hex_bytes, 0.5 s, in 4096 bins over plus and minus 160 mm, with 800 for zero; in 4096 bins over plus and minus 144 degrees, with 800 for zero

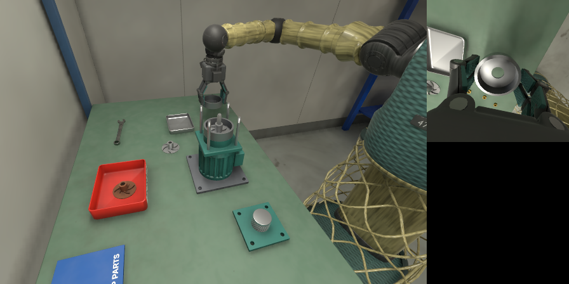R 14 383 776, 0 100 0, 96 0 29, 80. Camera 1234, 3 61 79, 100 -5 0

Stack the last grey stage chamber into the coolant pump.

5757622BB800800800608
